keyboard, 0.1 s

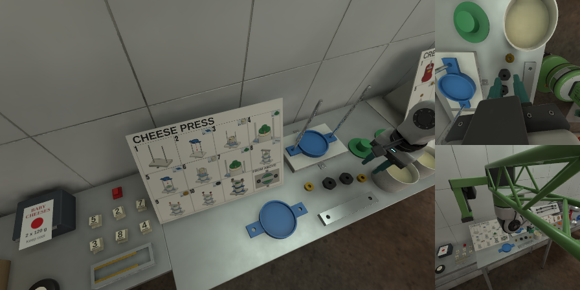R 471 555 299, 0 100 1, 53 1 -85, 27. Base. Camera 665, 0 83 56, 100 0 0

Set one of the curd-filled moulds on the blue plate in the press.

> d22 r4 s6
